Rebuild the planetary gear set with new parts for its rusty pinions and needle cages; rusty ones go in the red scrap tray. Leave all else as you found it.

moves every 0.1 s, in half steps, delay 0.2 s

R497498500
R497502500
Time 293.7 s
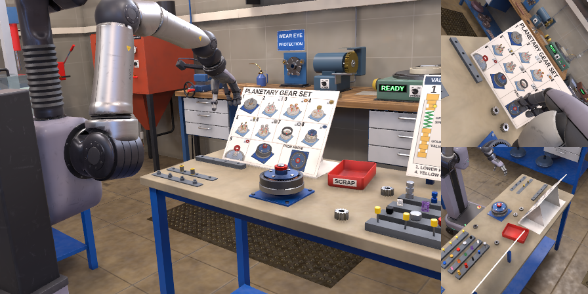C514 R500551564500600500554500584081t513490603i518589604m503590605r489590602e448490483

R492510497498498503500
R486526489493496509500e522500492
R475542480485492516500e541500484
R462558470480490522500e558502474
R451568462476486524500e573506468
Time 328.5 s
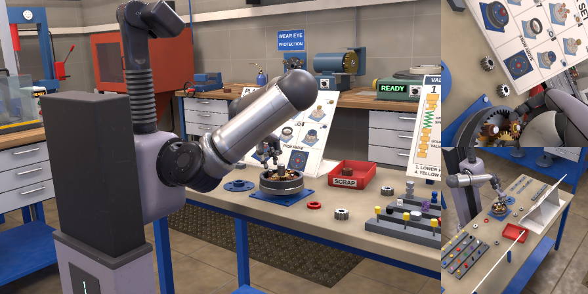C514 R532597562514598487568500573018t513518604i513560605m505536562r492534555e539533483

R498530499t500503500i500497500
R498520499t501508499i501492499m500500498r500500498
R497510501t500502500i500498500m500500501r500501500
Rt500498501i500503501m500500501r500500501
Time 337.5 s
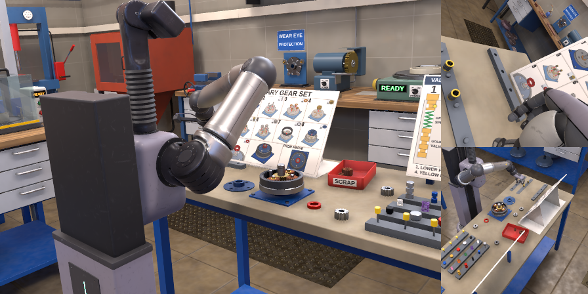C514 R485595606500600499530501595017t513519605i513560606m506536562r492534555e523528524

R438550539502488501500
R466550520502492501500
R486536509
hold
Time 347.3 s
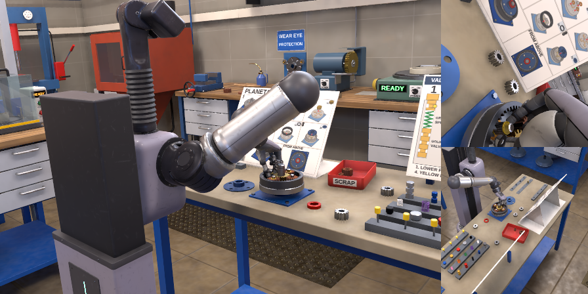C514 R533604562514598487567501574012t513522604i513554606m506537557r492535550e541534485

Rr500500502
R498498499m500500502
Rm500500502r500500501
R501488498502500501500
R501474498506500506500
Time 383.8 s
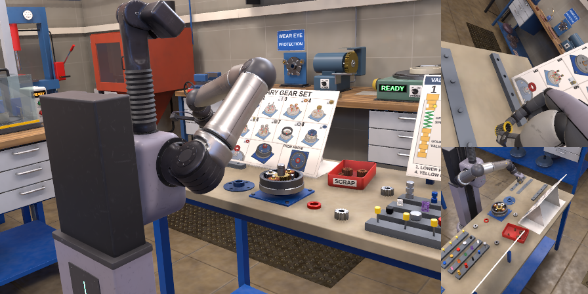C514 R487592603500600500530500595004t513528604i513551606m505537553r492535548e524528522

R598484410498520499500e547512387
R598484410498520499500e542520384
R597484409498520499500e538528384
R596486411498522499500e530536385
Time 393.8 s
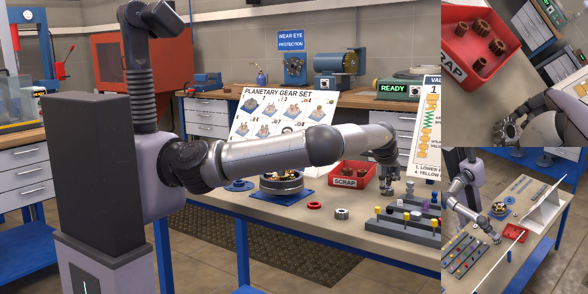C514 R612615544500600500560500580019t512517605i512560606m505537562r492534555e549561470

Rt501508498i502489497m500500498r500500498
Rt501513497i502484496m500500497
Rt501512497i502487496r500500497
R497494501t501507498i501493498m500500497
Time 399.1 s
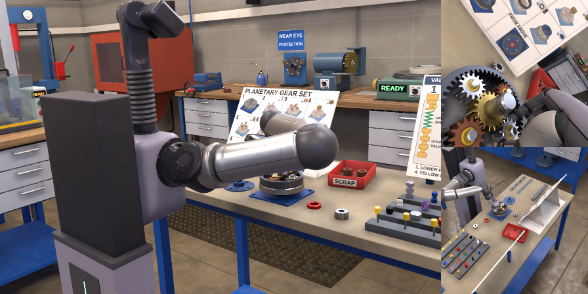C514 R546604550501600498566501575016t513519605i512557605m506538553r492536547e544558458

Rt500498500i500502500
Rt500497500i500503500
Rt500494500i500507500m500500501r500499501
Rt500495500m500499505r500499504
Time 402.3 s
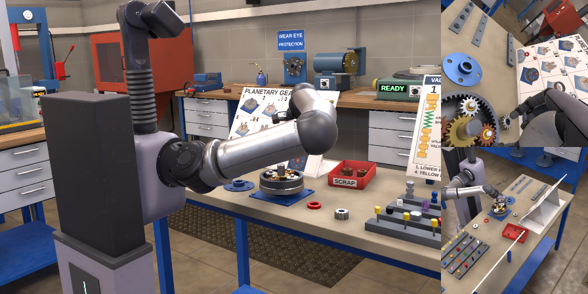C514 R545589561501600500473501596025t513513605i512566606m506537562r492534555e545553466

R498522504500452500500e513512527
R498522504500452500500
R499522502500454500500
R497518501500458500500
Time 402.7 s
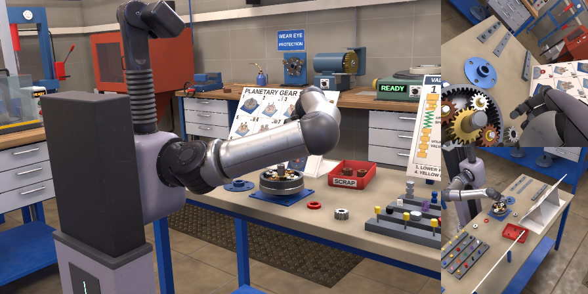C514 R545592562500600500447501585025t513513605i512566606m506537562r492534555e548554471

R497514501500466500500
R497510501500476500500
hold
hold
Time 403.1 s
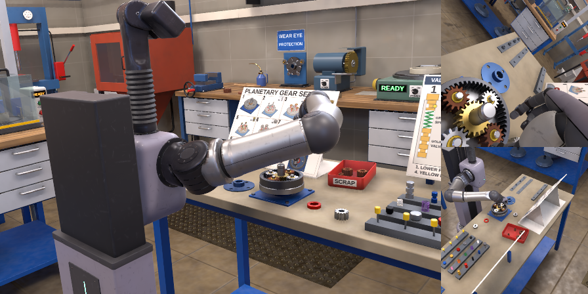C514 R545596562501600500429500570025t513513605i512566606m506537562r492534555e549555475

hold
R497500501500500500500
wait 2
R498506499
R498516499
R498526499
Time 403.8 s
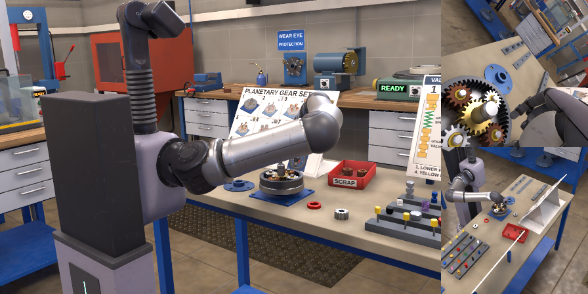C514 R545596562500600500426500567025t513513605i512566606m506537562r492534555e549555477

R498532499
R497532501
R497528501
R497520501
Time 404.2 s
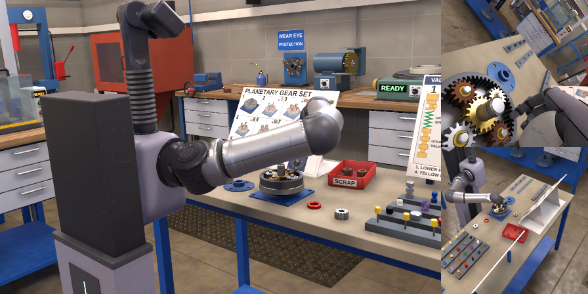C514 R545600562500600500426500567025t513513605i512566606m506537562r492534555e550556476

hold
hold
hold
Rt500503500i500496500
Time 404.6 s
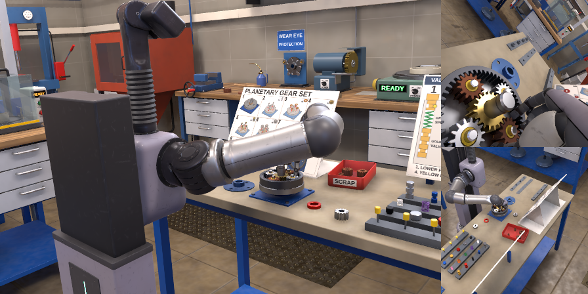C514 R545604562500600500426500567025t513513605i512566606m506537562r492534555e550557476

Rt500505500i500493500
Rt500505500i500493500
Rt500505500i500492500
Rt500502500i501497500
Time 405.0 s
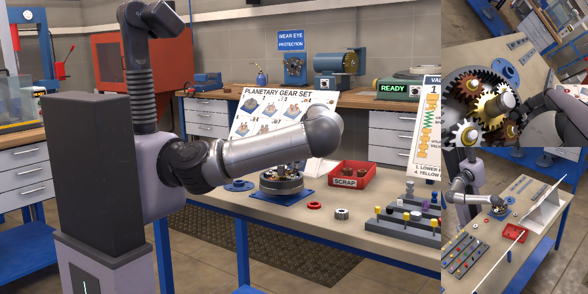C514 R545604562500600500426500567020t513517605i512561606m506536562r492534555e550557476

Rt500505499i501493498
Rt500510498i501489497m500500498r500500498
Rt501514497i502486496m500500497
Rt500509498i501491498r500500497
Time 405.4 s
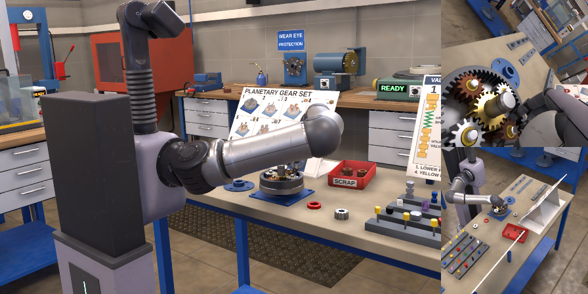C514 R545604562500600500426500567017t513518605i513558606m506537562r492534555e550557476

R498486499t500506499i501493499m500500497
R498472499r500500498
R499460502i501493498m500500497r500500498
R499456502t501506499r500500498
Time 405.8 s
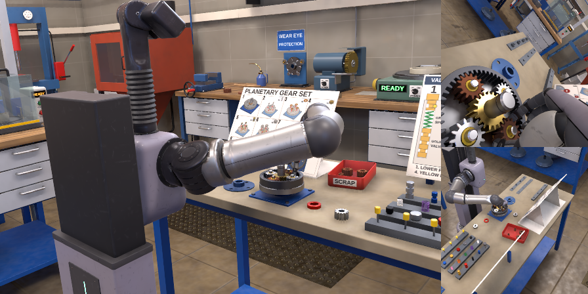C514 R545603562500600500426500567016t513519605i513558606m506537558r492534552e550557476

R497452501t501507499i501492498m500500498r500500498
R497450501t501509498i501491498m500501498r500501498
R504448500500502500500t501510498i501490498
R514448503500506500500t501512497i502488497m500501498r500501498
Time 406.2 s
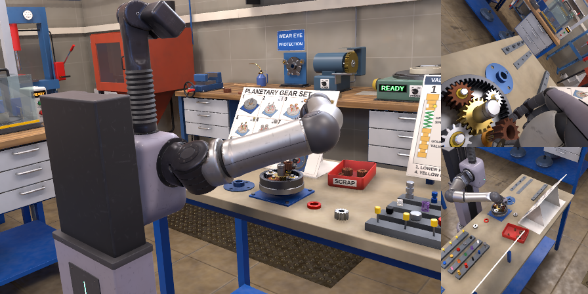C514 R545596562500600500426500567017t513518605i513558605m506537555r492534550e549555476

R537456506500516500500t501513497i502487497
R561468510500528500500t501514497i502485496
R582488512500538500500r499501499
R593504514498542499500t501515496i502484495e504504514
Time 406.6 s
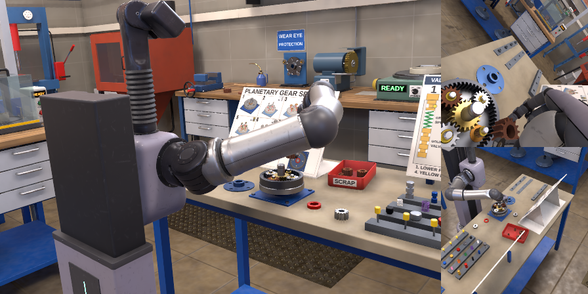C514 R549588562500600500430500571016t513519604i513557606m506538553r492535548e548552477

R597518518498544499500e506508519
R596526520501542498500e509512525
R591530524501542498500
R586530526501544498500
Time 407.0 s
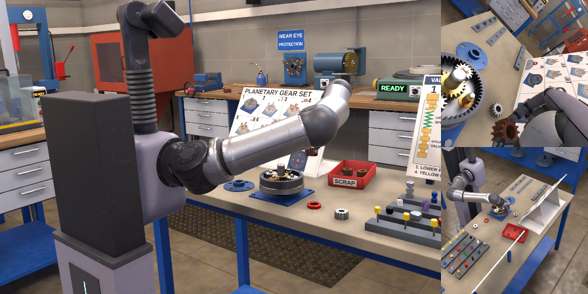C514 R565589565500600499449500586016t513519604i513557605m506538553r491536547e549552479

R584530529501546498500
R586532530499546497500
R585532532499546497500
R581532530501546498500
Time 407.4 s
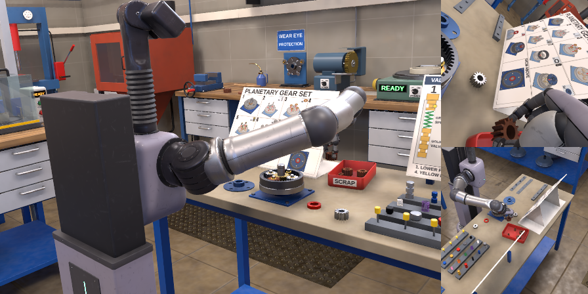C514 R580595570500600500473500596016t513519604i513557605m506538553r491536547e550554485

R566540524501542498500
R545554517501538498500
R525562509501528498500
R509562505
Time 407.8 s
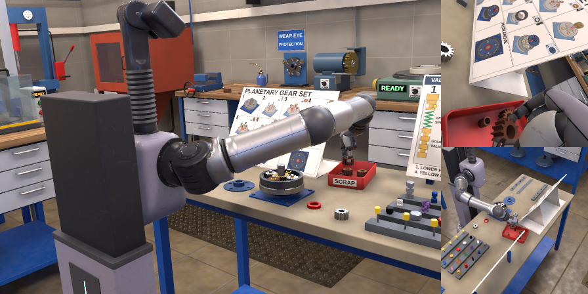C514 R594601575500600499499501600016t513519604i513557605m506538553r491536547e551555493

R502552501
R497538501
R496522500
R496510500
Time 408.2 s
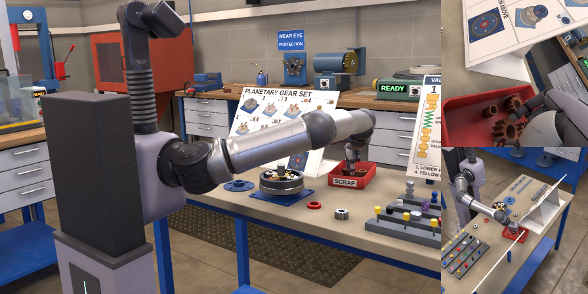C514 R596611576500600500508500600016t513519604i513557605m506538553r491536547e551558494

hold
R498498499
hold
hold
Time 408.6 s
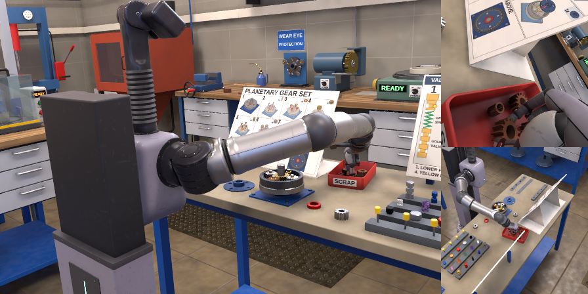C514 R596614576500600500508500600016t513519604i513557605m506538553r491536547e552559494

hold
hold
R498496499
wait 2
Rt501509498i501491498
Rt500502500i500498500
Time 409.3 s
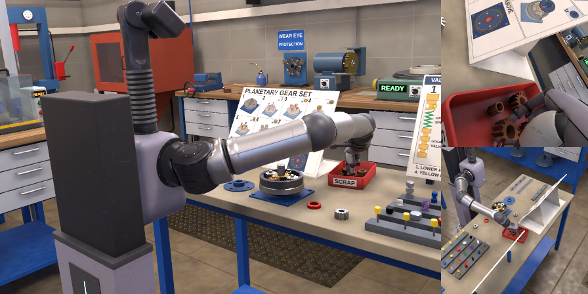C514 R596614575500600500508500600016t513519604i513557605m506538553r491536547e552559494

Rt500499500i500501500
Rt500498500i500502500
Rt500497500i500503500
Rt500494500i500507500m500500501r500499501
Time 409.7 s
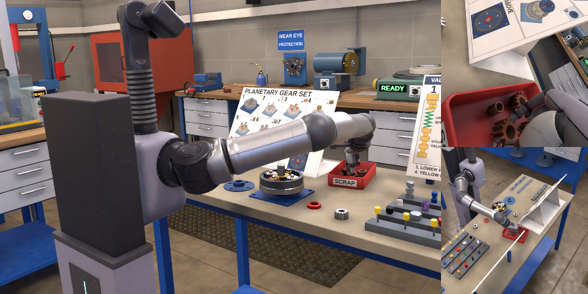C514 R596614575500600500508500600018t513518605i512558606m506538553r491536547e552559494

Rt499493500i500509500m500499504r500499504
Rt500496500i500506500m500500505r501498505
Rt500499500m500500505r501498505
Rm499500505r500499504
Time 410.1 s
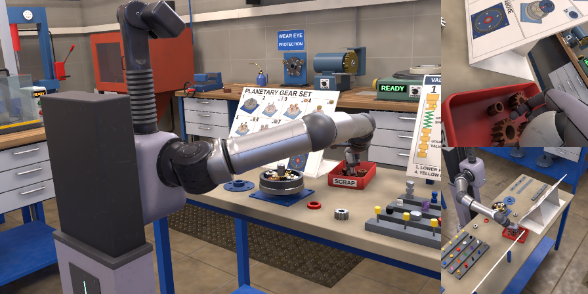C514 R596613575500600500508500600027t513512605i512565606m506538555r491535548e552559494

Rr500500503
R498496499m500499503r500500502
R498488499
R498472499r500500501
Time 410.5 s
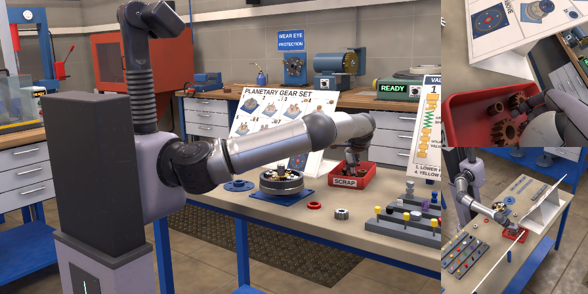C514 R596613575500600500508500600029t513511605i512568606m505537561r492534554e552559494

R496454500
R493436501e496482495
R481430497500498500500
R458432489500492500500
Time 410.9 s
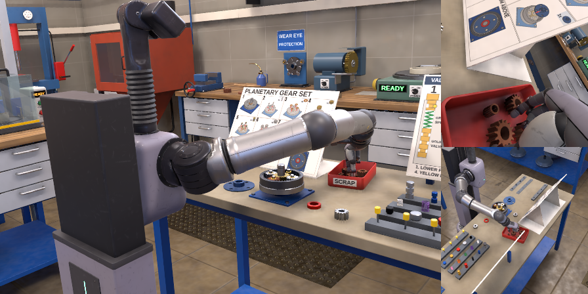C514 R596610575500600500508500600029t513511605i512568606m505536562r492534555e551558494

R430444483500484500500
R400464475498476499500
R381482477500472500500
R370494489499468502500
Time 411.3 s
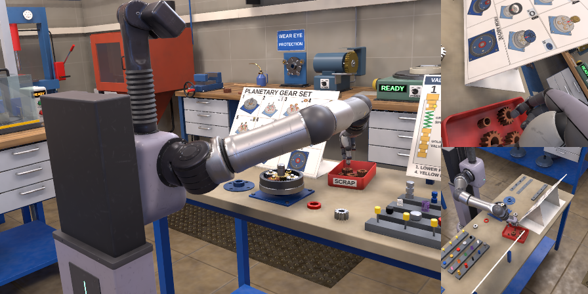C514 R590599574500600500504500600029t513511605i512568606m505536562r492534555e550553489

R370498514499466502500
R378500546499466502500e499492518
R391508567499468502500
R410524570500468500500
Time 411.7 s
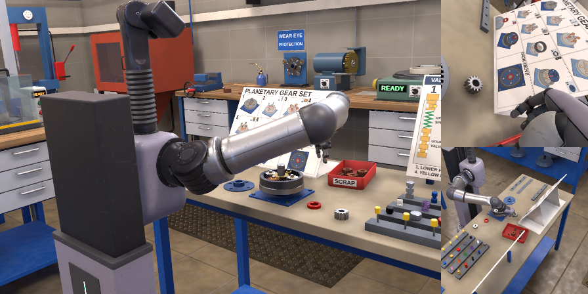C514 R570597572501600500487500599029t513511605i512568606m505536562r492534555e548551480

R432538559500470500500
R458548536500476500500
R478542520
R492528507502492501500
